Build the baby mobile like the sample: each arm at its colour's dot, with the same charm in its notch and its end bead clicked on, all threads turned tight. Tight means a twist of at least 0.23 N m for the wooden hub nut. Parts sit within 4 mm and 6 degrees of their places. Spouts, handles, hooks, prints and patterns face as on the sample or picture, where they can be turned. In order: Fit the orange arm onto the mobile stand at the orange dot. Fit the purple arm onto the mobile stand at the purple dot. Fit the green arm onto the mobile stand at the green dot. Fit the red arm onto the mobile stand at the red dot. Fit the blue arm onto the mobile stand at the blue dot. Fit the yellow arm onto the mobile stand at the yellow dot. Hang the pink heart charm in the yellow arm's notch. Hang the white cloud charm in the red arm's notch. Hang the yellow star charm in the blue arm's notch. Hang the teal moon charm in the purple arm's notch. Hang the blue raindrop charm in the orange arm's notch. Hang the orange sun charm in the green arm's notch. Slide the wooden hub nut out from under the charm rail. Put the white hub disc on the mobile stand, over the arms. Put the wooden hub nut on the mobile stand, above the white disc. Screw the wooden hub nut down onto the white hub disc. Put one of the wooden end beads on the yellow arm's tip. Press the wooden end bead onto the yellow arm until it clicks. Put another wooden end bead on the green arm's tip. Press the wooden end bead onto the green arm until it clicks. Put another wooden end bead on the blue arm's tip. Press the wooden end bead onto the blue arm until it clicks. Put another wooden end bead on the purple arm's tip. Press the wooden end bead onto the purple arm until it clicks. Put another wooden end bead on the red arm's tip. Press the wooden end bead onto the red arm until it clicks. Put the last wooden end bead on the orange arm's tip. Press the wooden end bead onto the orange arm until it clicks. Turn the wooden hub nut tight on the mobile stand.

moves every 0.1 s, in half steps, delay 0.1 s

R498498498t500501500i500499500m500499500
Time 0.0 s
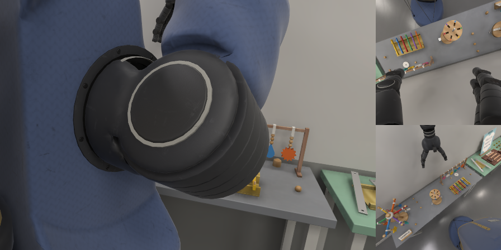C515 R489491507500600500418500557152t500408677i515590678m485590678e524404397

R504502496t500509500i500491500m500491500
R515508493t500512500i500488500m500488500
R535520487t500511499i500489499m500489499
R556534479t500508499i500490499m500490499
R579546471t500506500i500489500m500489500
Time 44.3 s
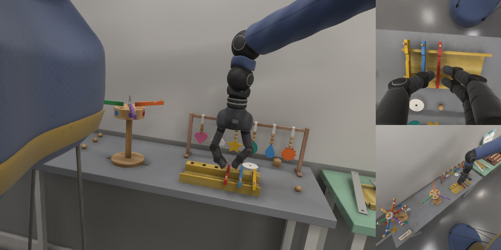C515 R538583455500600500403500523015t500480676i515518678m485518678e602447385

R496522500502502500500
R496524498t500504500i500496500m500496500
R500520498502500504500i500495500m500495500
R500512498501500506500t500504500m500495500
R502506498503500508500t500504500i500495500m500495500e508504481
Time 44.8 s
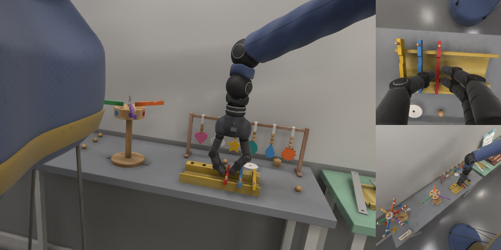C515 R537589455499600500403499524010t500483676i515516678m485516678e602450385

R500502498503500508500t500504500i500495500m500495500
R500498498t500501500i500499500m500499500
R500498498502500504500t500511495i500492496m500491496
Rt500522489i500484492m500483492
Rt500529483i500477488m500476488
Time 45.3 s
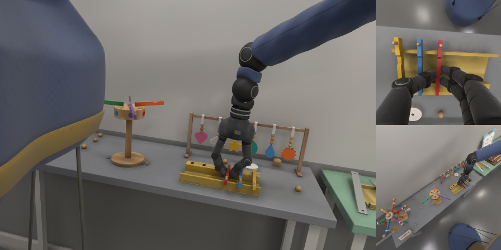C515 R538591455493600502403493524003t500486676i515512678m485512678e604451381

Ri500478489
Rt500528484i500477489m500476488
hold
hold
R498490498
R496482498
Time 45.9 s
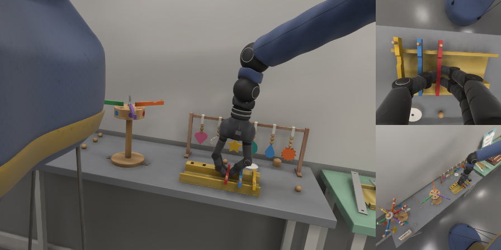C515 R538591455493600502403492524001t500488675i515511677m485512678e604451380

R492470501500496500500
R486456505500490500500
R469442509500478500500
R448432516500464500500
R430424522498448498500e475456554
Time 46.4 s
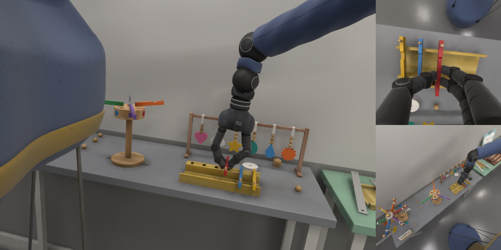C515 R535582456492600502402492516001t500488675i515512678m485511678e604447381

R417420529498438498500e464448571
R409418530498432500500e453444580
R407418532498430500500
R409418530500430500500
R407420530500430500500
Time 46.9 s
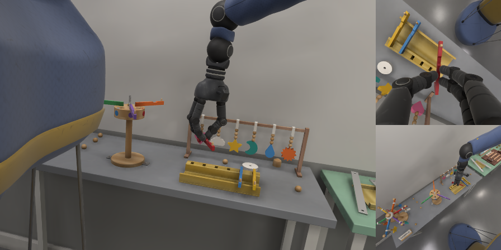C515 R514562463493600497408493462001t500488675i515512678m485511678e594433399

R407420532500432500500e436442573
R405426534498434500500e425438576
R400434538498438500500e421446576
R398446539500444500500e419460573
R406462538500454500500e424472566
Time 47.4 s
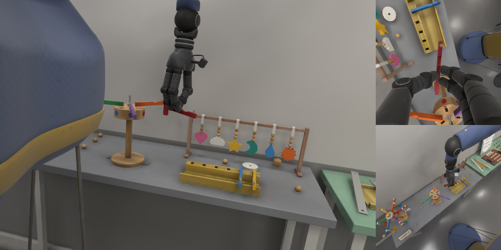C515 R487541473497600493452493413001t500488675i515512678m485511678e571415423

R419478533500464500500e433482556
R440492523500474500500t500527486
R461504513500484500500
R482510504
R492508499502498502500
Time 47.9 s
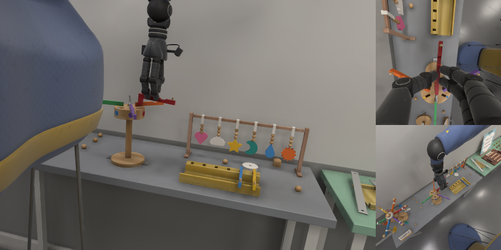C515 R471539480499600492476492403001t500488675i515512678m485511678e558413434

R496506498
hold
R498500500
hold
hold
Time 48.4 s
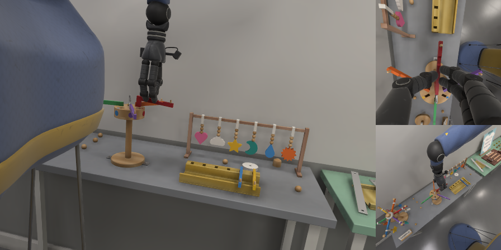C515 R471540480498600493476493403001t500488675i515512678m485511678e558414434

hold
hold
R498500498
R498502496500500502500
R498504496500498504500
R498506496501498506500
